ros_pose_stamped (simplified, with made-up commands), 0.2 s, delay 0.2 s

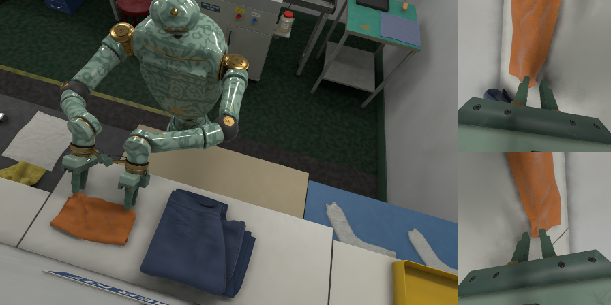R 691 -120 360, 72 1 -69, 69 0 72, 22. L 693 59 358, 72 0 -70, -70 0 -72, 22. Base. Camera 848 350 1198, -46 -3 -89, -26 96 10
right_pose: {position: {x: 0.6912, y: -0.1202, z: 0.3603}, orientation: {x: 0.650, y: 0.651, z: 0.279, w: 0.275}}
right_gripper: {position: 0.0217}
left_pose: {position: {x: 0.6932, y: 0.0589, z: 0.3581}, orientation: {x: -0.653, y: 0.650, z: -0.274, w: 0.275}}
left_gripper: {position: 0.0222}
base: {forward: 0.0000, left: 0.0000, turn_left: 0.000}

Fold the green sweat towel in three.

right_pose: {position: {x: 0.6791, y: -0.1202, z: 0.3653}, orientation: {x: 0.651, y: 0.651, z: 0.278, w: 0.274}}
right_gripper: {position: 0.0247}
left_pose: {position: {x: 0.6807, y: 0.0581, z: 0.3641}, orientation: {x: -0.654, y: 0.650, z: -0.273, w: 0.274}}
